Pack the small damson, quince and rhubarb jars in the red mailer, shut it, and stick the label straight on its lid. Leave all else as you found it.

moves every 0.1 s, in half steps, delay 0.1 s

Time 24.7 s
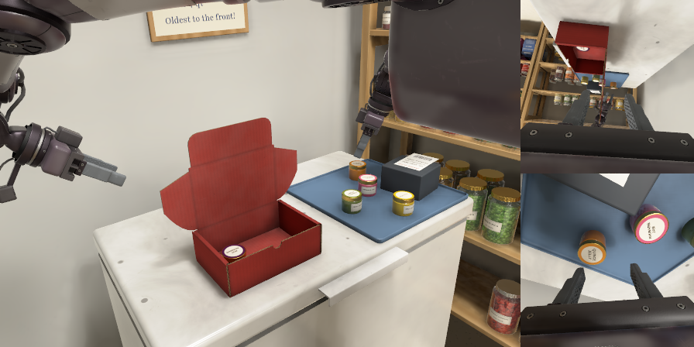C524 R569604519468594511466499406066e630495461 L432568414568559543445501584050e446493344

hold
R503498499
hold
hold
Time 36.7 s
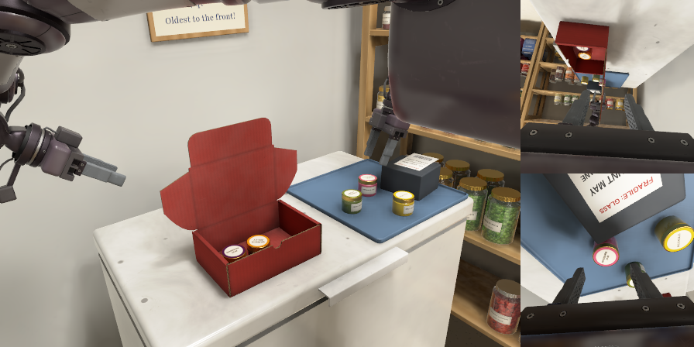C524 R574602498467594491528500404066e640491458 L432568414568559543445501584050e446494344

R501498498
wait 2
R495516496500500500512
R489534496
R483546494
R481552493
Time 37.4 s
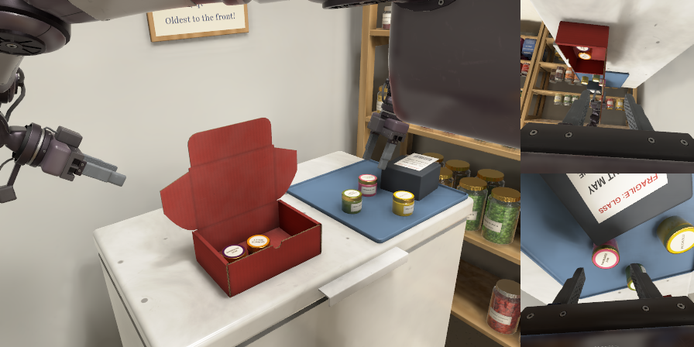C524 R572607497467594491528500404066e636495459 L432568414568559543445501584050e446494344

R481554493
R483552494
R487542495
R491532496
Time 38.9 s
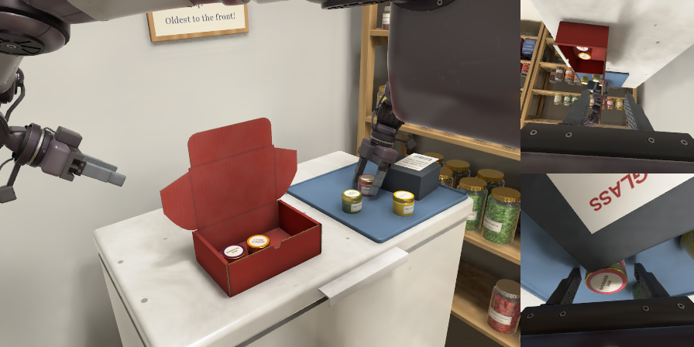C524 R567622496467594491528500404078e628504460 L432568414568559543445501584050e446494344

R501498498500500500460
R501498498500500500460
R501498498500500500460
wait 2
R503498499500500500460
R503500499500500500460
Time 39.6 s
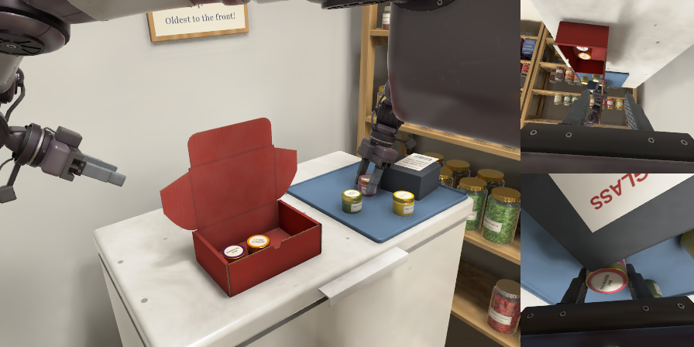C524 R567622496467594491528500404051e627504460 L431568414568559543445501584050e446494344

R503498499500500500490
R503486499500500500490
R503462499500500500490
R503436499e518460503
R502414494e525448501
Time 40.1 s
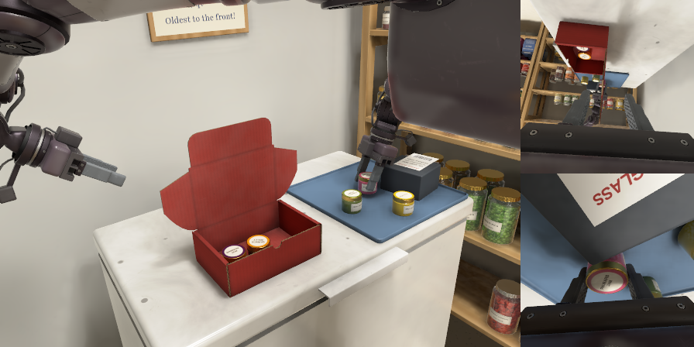C524 R567619496467594491528500404051e629502460 L431568414568559543445502584050e446494344

R493414478500502500500
R477434455500504500500
R461460434500506500500
R451478421500506500500
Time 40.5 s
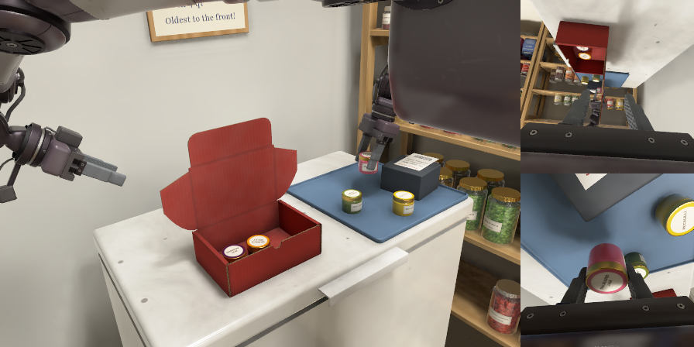C524 R565602491467594492526501403051e637492459 L432568414568559543446501584050e446493344

R448490416497506501500e490502503
R447494414497508501500e478502507
R444494417500508500500
R441494418500508500500
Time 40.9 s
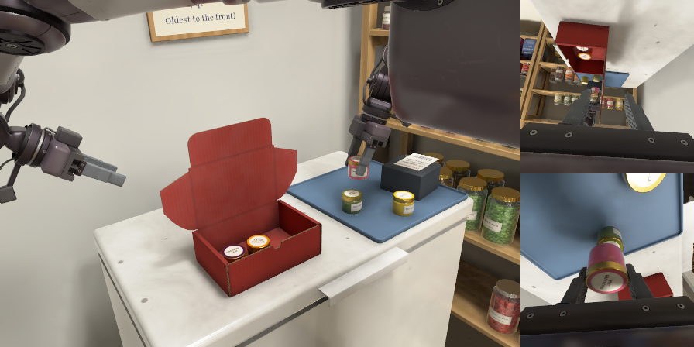C524 R552599472467594493520500402051e635492460 L431568414568559543445502584050e446493344

R438496421500508500500
R432496425500508500500e437514513
R428500430499508502500e427516511
R426502436499508502500e422518507
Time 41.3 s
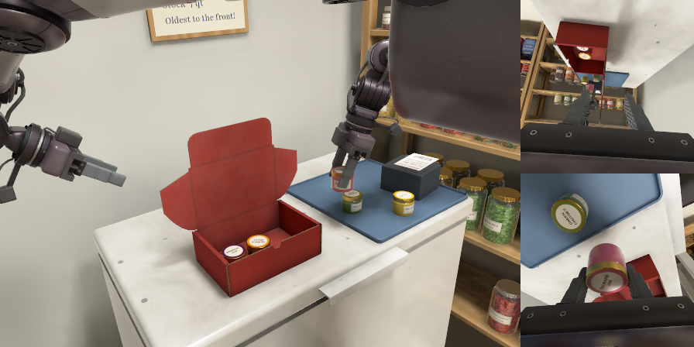C524 R539599457467594495514500401051e627495461 L432568413568559543445501584050e446493344

R422502441500508500500
R418504445500506500500
R419506448500506500500
R420506451502508501500e406520484
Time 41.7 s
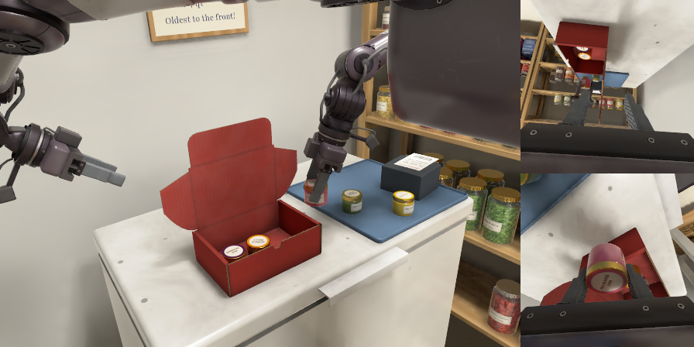C524 R518600442466594497508500400051e605501461 L431568414568559543445501584050e446493344

R431504457502508501500
R448502468
R472500479499502502500
R491500490
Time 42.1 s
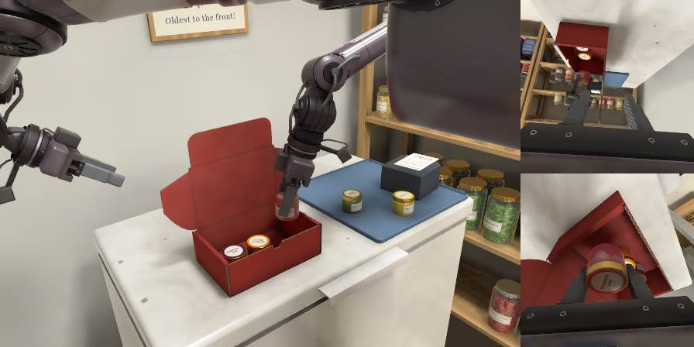C524 R505601434466594499504501400051e593503458 L431568413568559543445501584050e446493344

hold
hold
hold
R504516501
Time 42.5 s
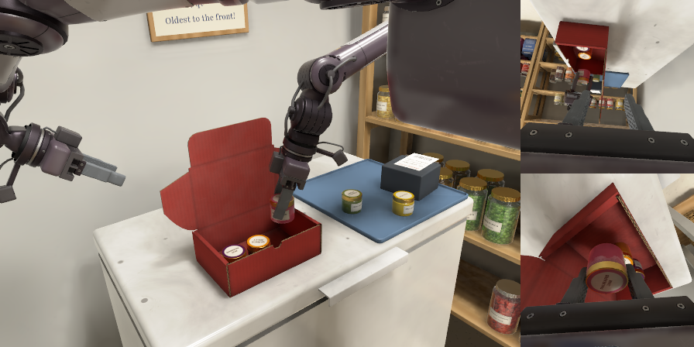C524 R504602433466594499503500400051e591504458 L431568414568559543446501584050e446493344

R504538506
R506558507500502500500
R508568507e487532484
R506560507
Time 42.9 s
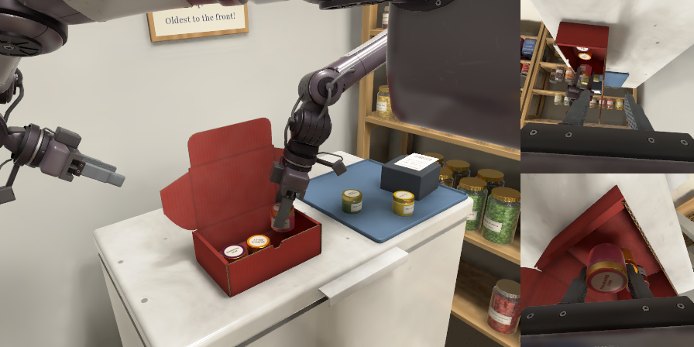C524 R504610434466594499503500400051e591509456 L431568413568559543445501584050e446493344

R504542506
R504532500
R504524500
R504512500
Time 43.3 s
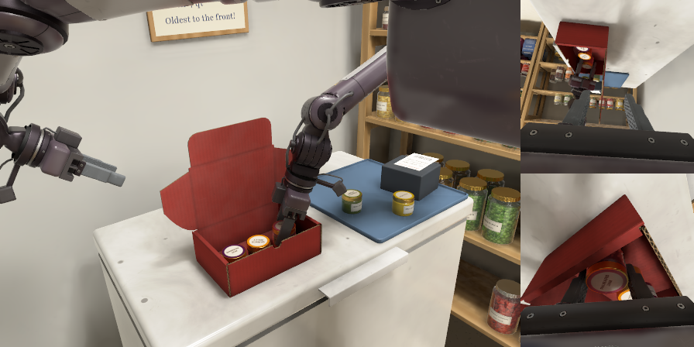C524 R504621435466594499502500400051e589514454 L431568414568559543446501584050e446493344

hold
hold
R503498499500500500515
hold
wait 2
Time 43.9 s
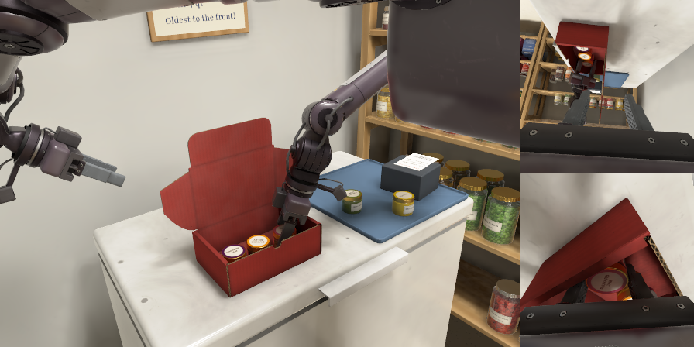C524 R504623435466594499502500400051e589515453 L431568413568559543446501584050e446493344

hold
hold
R503494499
R503470497 L509500499
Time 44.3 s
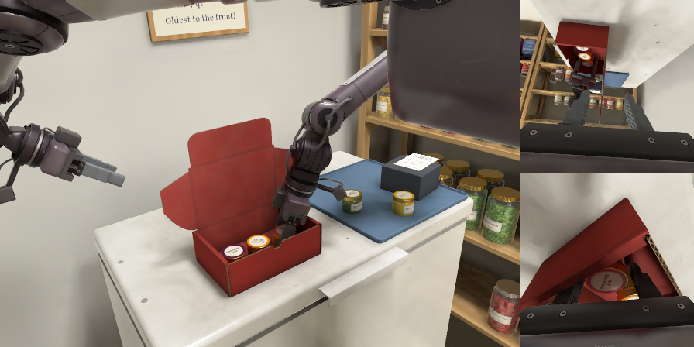C524 R504623435466594499502500400066e589515453 L431568413568559543446501584050e446493344

R506442496 L513502501
R510418497499498502500e517454523 L518504503e498504493
R515404501499496504500e528442528 L521506501
R531408520496488511500 L523506502
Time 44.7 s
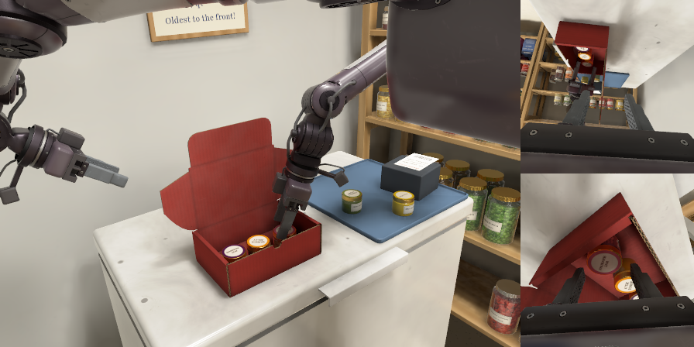C524 R505609435465594499504500400066e594505458 L433569414568559543446502584050e445494341

R544422536493482519500 L524508505501500503500
R554432548493478523500 L529510509
R557438552492474527500 L529510509
R557440552492472527500 L528512506
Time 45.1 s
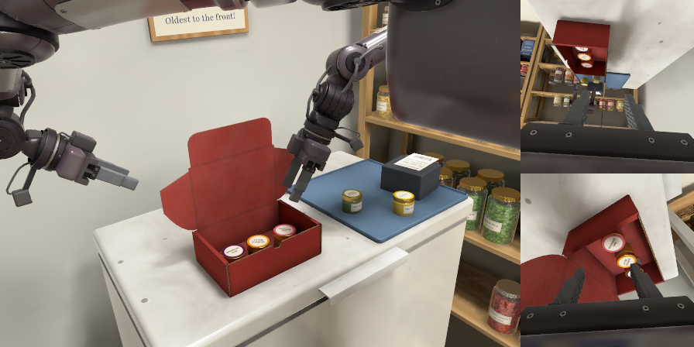C524 R515592443453587489518497402066e618497462 L438572416568560543446501584050e445497337

R556440551492474527500e589472491 L526512505
R545444551492474527500 L520510503
R533452553490474526500 L518508503499498502500
R512466560490474526500 L516506504
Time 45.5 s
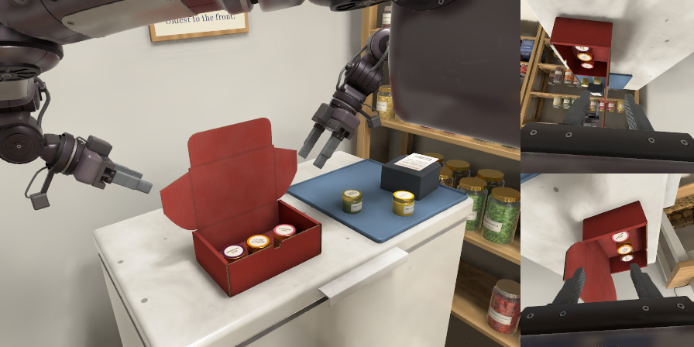C524 R525580454441577475536497407066e633493460 L442574417568560543446501584050e445499336

R489478562492476527500 L515504501
R477492549494480521500 L510502502
R476500536495486513500 L508502501
R485500516497492507500 L507502498
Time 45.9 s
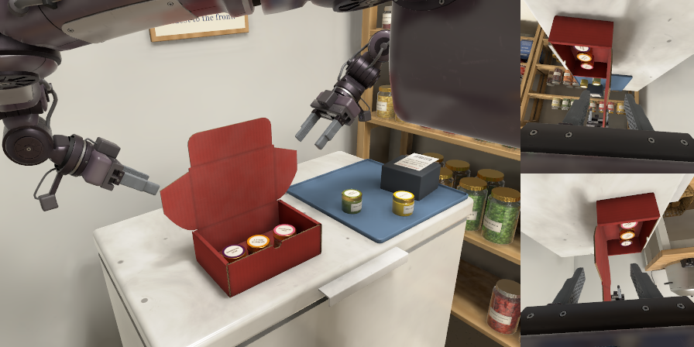C524 R523576467434562458553500415066e629495461 L444576418567560544445500584050e445500333

R497498501
hold
hold
R503498499
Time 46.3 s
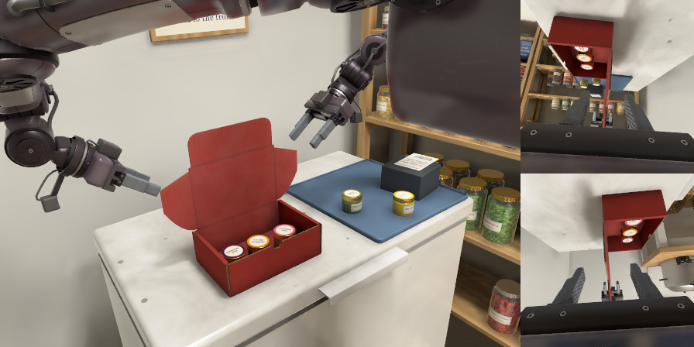C524 R521576469433560456555500417066e628495461 L445576418567560544445500584050e445500333

hold
R500500500 L502498501
R500500500 L500498500
hold
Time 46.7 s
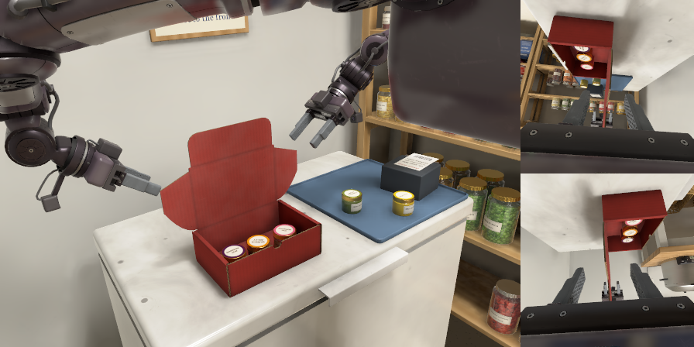C524 R521576469433560456555500417066e627495461 L445576418567560544445500584050e445500333

hold
hold
R491510490500502500474 L515510506500500500490
R477522483 L525522514
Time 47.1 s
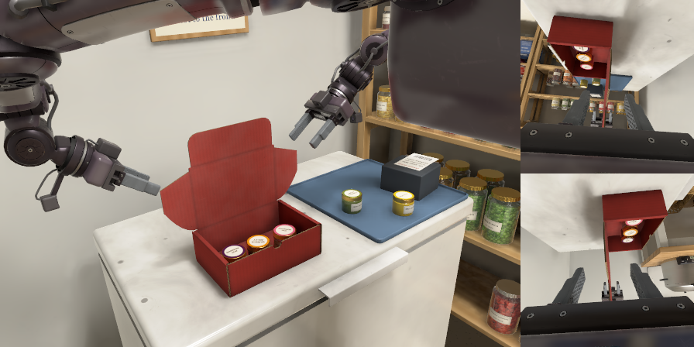C524 R520577468433560457555500416066e627496461 L445577419567560544445500583050e445501334

R467530479497502501500 L532528518501498498500
R465530478497504501500 L531528520
R471526480 L528526517501498498500
R477520483500504500500 L523520513
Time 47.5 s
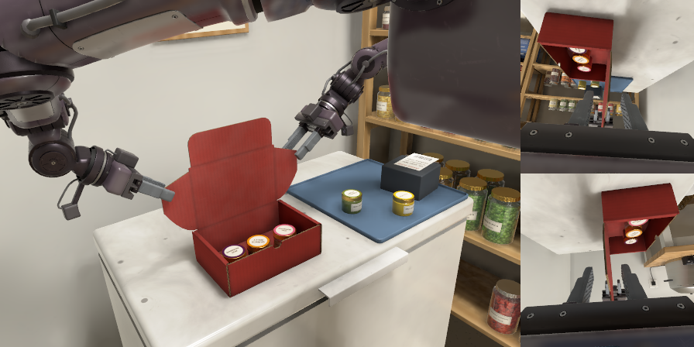C524 R513583464432559457553499415040e621501461 L451583424567559544444501583040e447505335

R489510489 L515510506
R500502496
L503498497
hold
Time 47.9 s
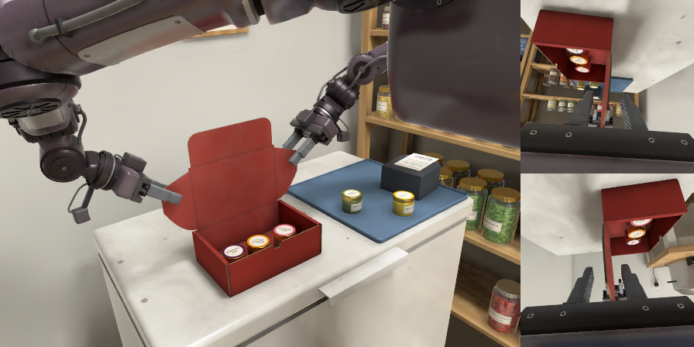C524 R511585463432559458552499415040e620503461 L453585424567559545444501583040e447506336

hold
hold
hold
R505498498 L503496497
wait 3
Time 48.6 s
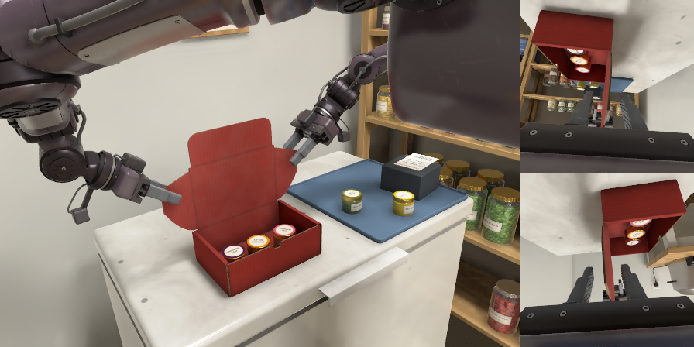C524 R511585463432559458552499415040e620503461 L453585424567559545444501583040e447506336

R501498498500500500497 L505498498500500500497
hold
R503498499
L503498499
L503498499500500500497
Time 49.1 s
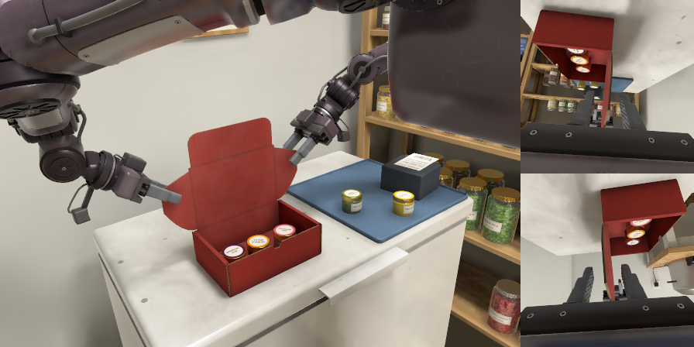C524 R511585463432560458552499415040e620503461 L453585424567559545444501583037e447506335

R503498499500500500497
L503498497500500500497
R503498499500500500497
L503498499500500500497
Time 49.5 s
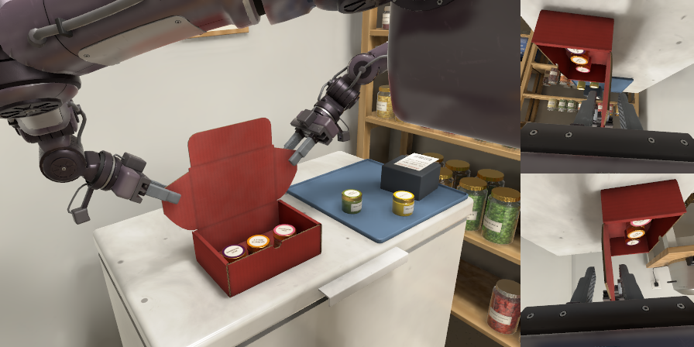C524 R511585463432560458552499415034e620502461 L453585424567559545444501583031e447506336

R503498499499500502497 L504498500
L504498500500500500497
R503500499500500500497
L503498497500500500497
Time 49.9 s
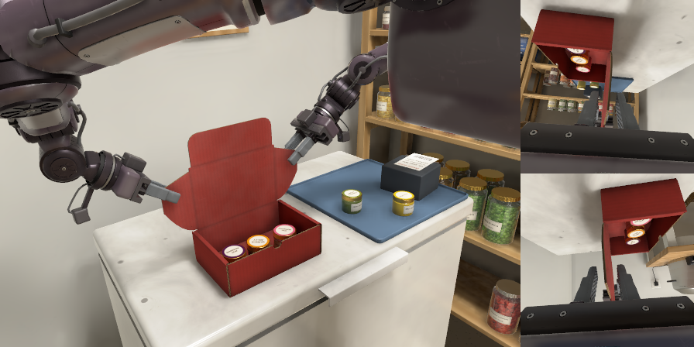C524 R511585463431559457552499415028e620503461 L453585424567559545444501583025e447506336

R503498497500500500497
L503498497499500502497
R503498499500500500497
L504498500500500500497
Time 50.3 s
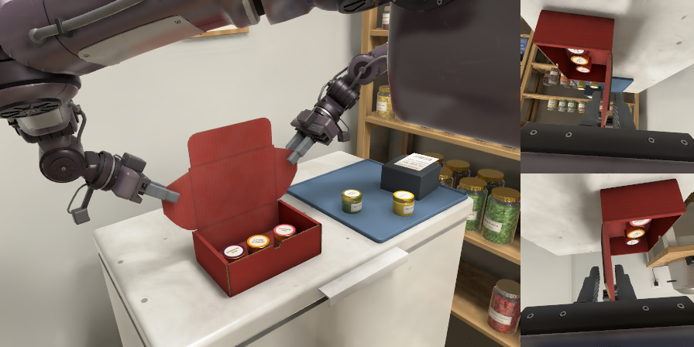C524 R511585463432559457552499415022e620503461 L453585424567559544444501583019e447506336

R503498499500500500497
L503498499500500500497
R503498499502500501497
L503496497500500500497
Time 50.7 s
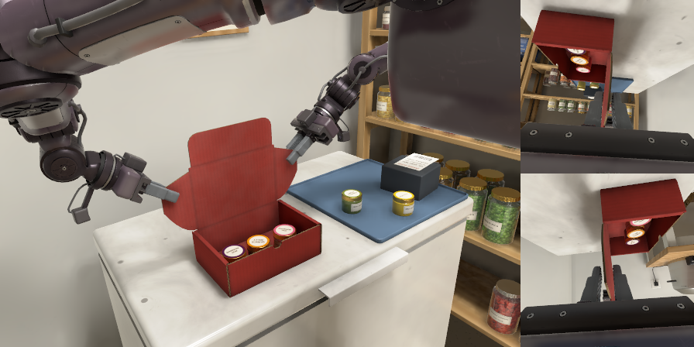C524 R511585463432559457552499415016e620503461 L453585424567559544444501583013e447506336

R503498499500500500497
L503498499500500500497
R503498499500500500497
L504498500500500500497
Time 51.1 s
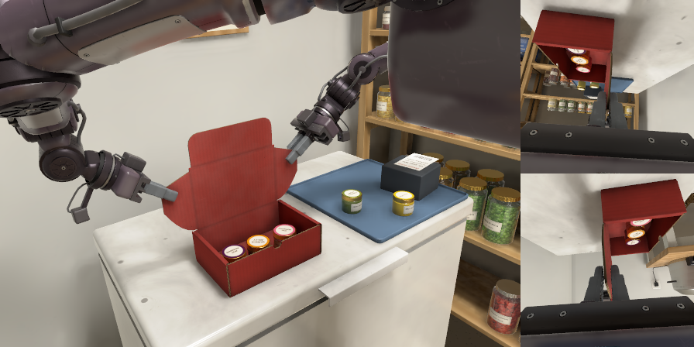C524 R511585463432559458552499415010e620503461 L452585424567559544444502583004e447506336

R503500497500500500497
R503498497 L505498498
hold
Re491496501 L505498498500498500500
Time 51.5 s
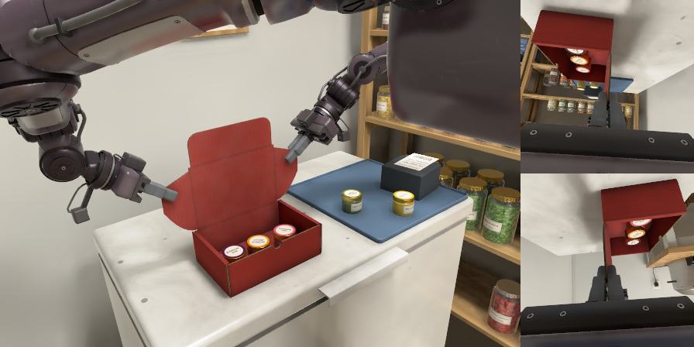C524 R511585463432560458552499415002e620502461 L452585424567559544444501583002e447506336

R504498495500508500500 L506498496500492500506
R503498493500516500506 L509498493500484500500
R504500489500524500500 L512500492500474500500
R505500487500532500500 L512500490500468500500
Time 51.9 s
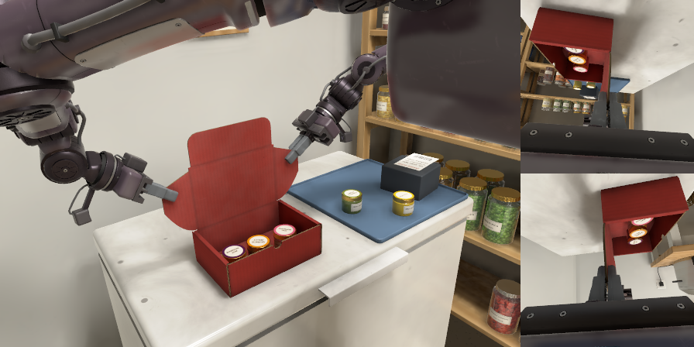C524 R511585462429560464545499411002e625503461 L453585424563560550437501577002e447508326

R506500485500536500500 L514500490500464500500
R503500486500536500500 L514500492500464500500
R502500488500536500500 L513500494500464500500
R501500487500536500500e515510493 L513500494498464499500
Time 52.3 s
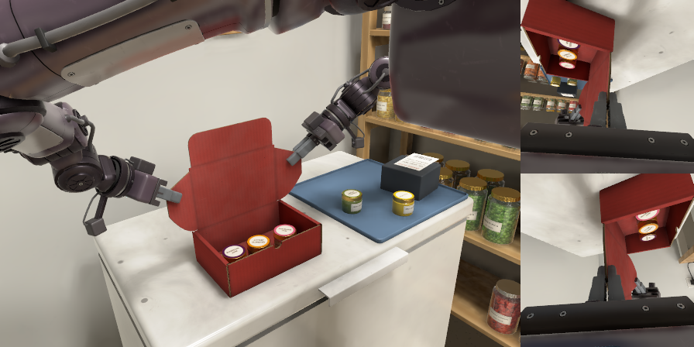C524 R513585460421560485519500402003e634506458 L455585422547560565418500558003e449508310

R501500487500536500500 L513498494498462499500
R499500485500536500500 L514498497500464500500
R499500485500534500500 L514498497500464500500
R499500485498534499500 L514498497500464500500
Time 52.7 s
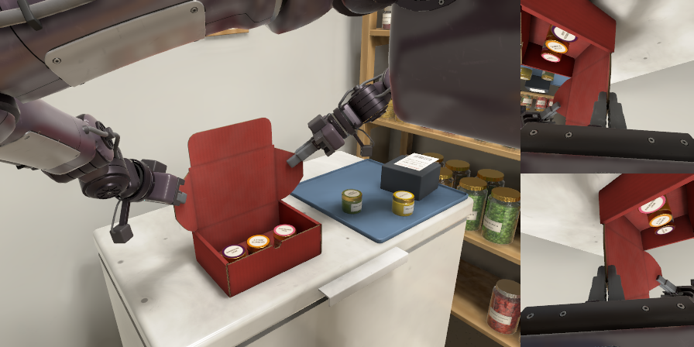C524 R513585457420560508491500400003e636509456 L457585421526560576405500533003e451505301

R497500486498534499500 L514498497500464500500
R497500486500536500500 L513500499500464500500
R497500486500536500500e473524498 L513500499500466500500
R494500487500534500500e466524500 L513500499500466500500
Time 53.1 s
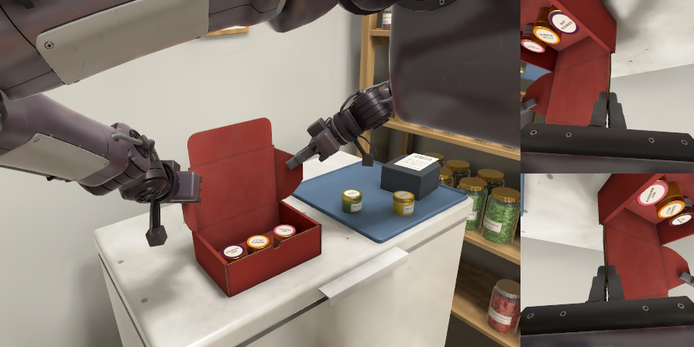C524 R512585455426560529464500407003e633514455 L460585420504560580400500505003e452505298

R493500489500534500500e462528498 L513500501500464500500
R494500487500536500500e459532495 L515500501500464500500e501524515
R493500489500534500500e453530493 L514500503500466500500
R493500489500534500500 L514500503500466500500
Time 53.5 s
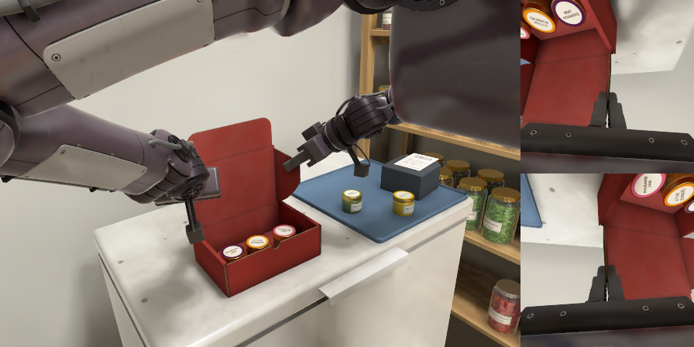C524 R511585453435560546443500418003e627519455 L462585420484560578402500480003e452508299

R494502487500534500500 L515502501500464500500
R498504482500534500500 L516504497500466500500
R501506479500530500500 L517506494500470500500
R505512476498526499500 L519512488501474498506
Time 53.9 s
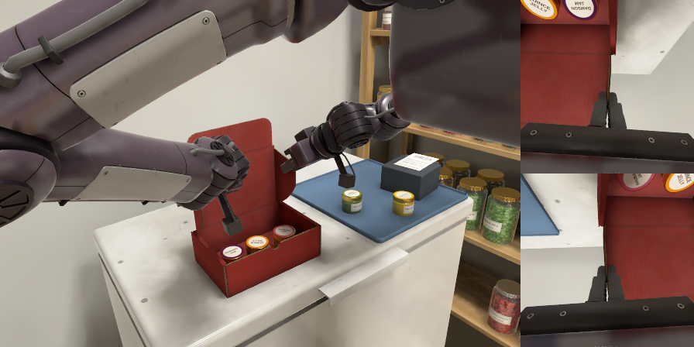C524 R510585450451560564421500439003e611524453 L465585420461560570412500452003e455520305

R515524467497518501506 L526524478499480497500
R522536459497510503500 L531536465499488497500
R526550459 L528548459
R528558461496498499500 L526556461498504499500
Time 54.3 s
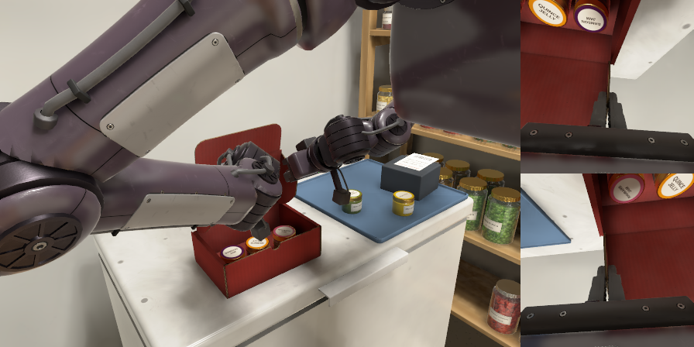C524 R513590443458559569414499449003e600522453 L470590415453559566419502441003e459527307

R525558469496494499500 L521556467497506501500
R519548479498494499500 L513548477495506502500
R512530490 L509528488
L503510497
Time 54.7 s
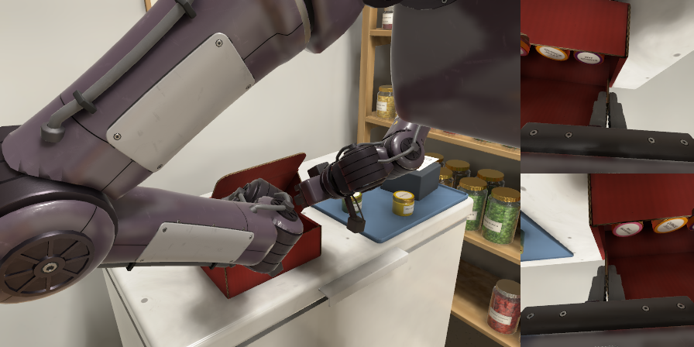C524 R517599438457559568416500446003e596523452 L474600409456559567417502444003e461529305

R504504500496498499500
hold
hold
hold
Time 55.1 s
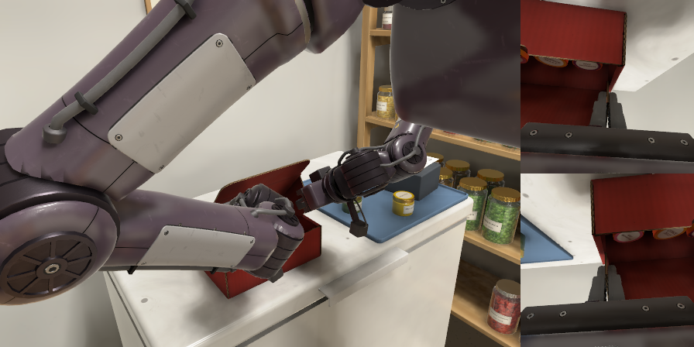C524 R517601437456560567416500445003e597523451 L474601408456560567417501444003e461529305

R502502501 L502500501500500500540
L502500501500500500540
L501500503500500500540
L501500503500500500540
L502500501500500500540
L504498501500500500540
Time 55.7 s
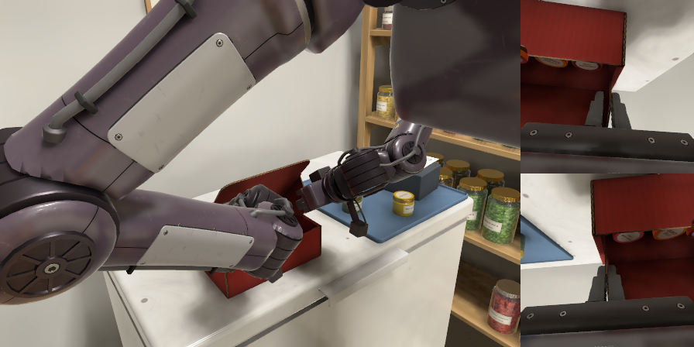C524 R517601437456560567416500445003e597523451 L474601408456560567417501445025e461529305

L504498500500500500540
L504498500499500502536
hold
hold
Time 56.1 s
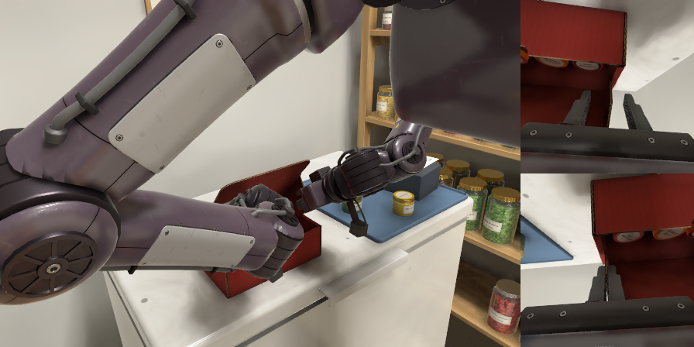C524 R517601437456560567416500445003e597523451 L474601408456560567417501445062e461529306

hold
hold
L506490489
L517476472
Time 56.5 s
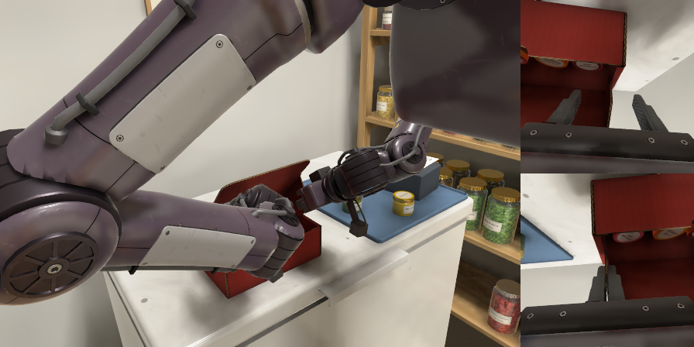C524 R517601437456560567416500445003e597523451 L474601408456560567417501445076e461529306

L525464456499504502500
L527456450500508506500e490472477
L522462459502514511500
L514472475504518517500
